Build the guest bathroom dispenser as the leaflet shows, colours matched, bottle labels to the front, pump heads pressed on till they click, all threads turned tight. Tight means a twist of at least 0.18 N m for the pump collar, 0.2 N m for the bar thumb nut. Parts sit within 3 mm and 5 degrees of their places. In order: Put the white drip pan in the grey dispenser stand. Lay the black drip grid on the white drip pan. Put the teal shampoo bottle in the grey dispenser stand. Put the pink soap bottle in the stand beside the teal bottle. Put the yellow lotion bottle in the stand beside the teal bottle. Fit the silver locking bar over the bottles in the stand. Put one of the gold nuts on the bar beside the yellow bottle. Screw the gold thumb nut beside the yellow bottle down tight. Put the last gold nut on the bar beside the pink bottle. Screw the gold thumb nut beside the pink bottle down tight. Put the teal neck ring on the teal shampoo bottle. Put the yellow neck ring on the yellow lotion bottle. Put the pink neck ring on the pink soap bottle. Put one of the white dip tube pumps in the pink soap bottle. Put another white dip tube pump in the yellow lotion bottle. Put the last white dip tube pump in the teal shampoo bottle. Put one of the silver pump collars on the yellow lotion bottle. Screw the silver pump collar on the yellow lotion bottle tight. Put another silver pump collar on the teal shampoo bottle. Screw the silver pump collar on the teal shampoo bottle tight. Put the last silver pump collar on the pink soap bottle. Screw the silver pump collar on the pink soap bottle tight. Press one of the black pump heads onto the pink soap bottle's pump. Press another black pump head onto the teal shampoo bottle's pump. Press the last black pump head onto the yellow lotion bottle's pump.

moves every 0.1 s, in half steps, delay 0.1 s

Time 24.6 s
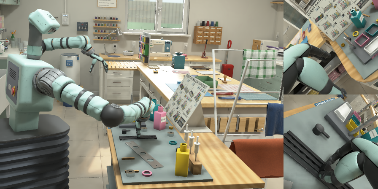C514 R502647646500600500485500599005t513525604i514548605m505537559e474596559 L438587757500600500402500480080t513510603i518411604m503410605e343553768

R498482500
R498468498m500500497
R498462498
R498466500
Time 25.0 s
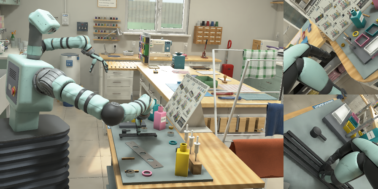C514 R502643646500600500485500599005t513525604i514549605m505537556e474594559 L438587757500600500402500480080t513510603i518411604m503410605e343553768

R498480500m500500498
hold
hold
R498496498t502511497m500501498
R498494500
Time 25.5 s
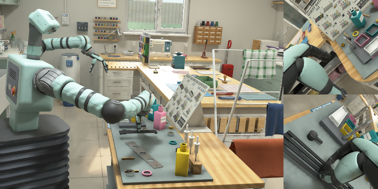C514 R502639646500600500485500599005t513525604i514549605m505537554e475592559 L438587757500600500402500480080t513510603i518411604m503410605e343553768

R494486513502510500500
R489476528500520500500
R485468543500528500500
R483462552500534500500
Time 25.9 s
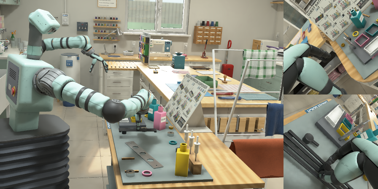C514 R501637649500600500493500600006t513525604i514549605m505538553e476590560 L438587757500600500402500480080t513510603i518411604m503410605e343553768

R481458556500536500500
R479458556500536500500
R479458554502538500500
R481460554502538500500
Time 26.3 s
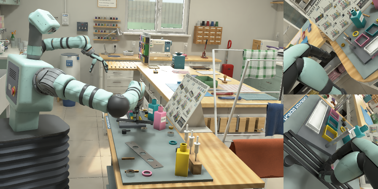C514 R498629661500600499520501598006t513525604i514549605m505538553e480587567 L438587757500600500402500480080t513510603i518411604m503410605e343553768

R483458554500538500500
R481458556500536500500
R481458556500536500500
R481458554500538500500
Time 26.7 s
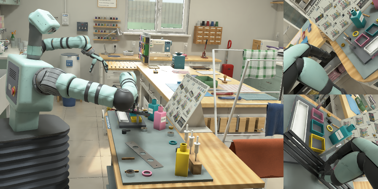C514 R494620674499600500547501588006t513525604i514549605m505538553e484583579 L438587757500600500402500480080t513510603i518411604m503410605e343553768

R481460554500538500500
R479464554502538500500
R481468554502538500500
R481474554500536500500
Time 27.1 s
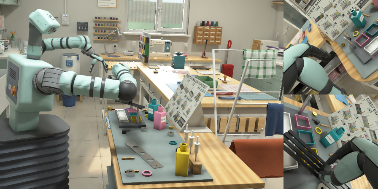C514 R489612686499600500570501571006t513525604i514549605m505538553e486578596 L438587757500600500402500480080t513510603i518411604m503410605e343553768

R481486554500536500500
R481498554500536500500
R481520554500536500500
R483544554500538498500
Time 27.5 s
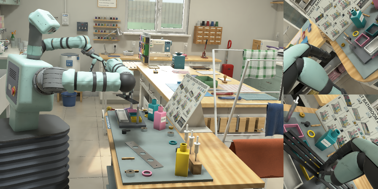C514 R485610699498600500587502549006t514525604i514549605m505538553e484572615 L438587757500600500402500480080t513510603i518411604m503410605e343553768

R483564554500538498500
R483576552502536500500
R484572546502530500500
R486562535502524500500
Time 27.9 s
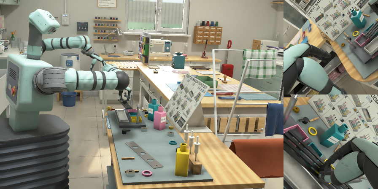C514 R481625713498600499598502519006t514525604i514549605m505538553e473578636 L438587758500600500402500480080t513510603i518411604m503410605e343553768

R491548518502516500500
R497534505
R500518498
hold
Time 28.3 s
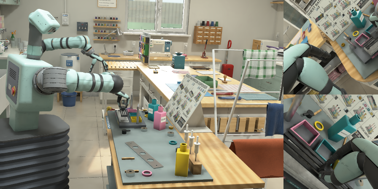C514 R480635717499600499600501510006t514525604i514549605m505538553e470582641 L438587758500600500402500480080t513510603i518411604m503410605e343553768

R499498496
hold
hold
hold
R499498494
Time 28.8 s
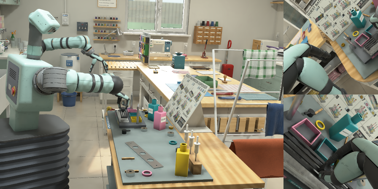C514 R480636717499600500599501510006t514525604i514549605m505538553e470582641 L438587758500600500402500480080t513510603i518411604m503410605e343553768

Rt503512496i501491497
hold
hold
R498502498498496502500t501510497i501489497
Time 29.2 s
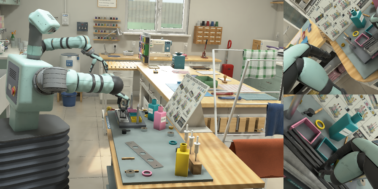C514 R480636717499600500599501510005t515526604i514549606m505538553e470582640 L438587757500600500402500480080t513510603i518411604m503410605e343553768

R496510499498494502500
R495516497500496500500
R497518496
R499516496t499510497i502489496
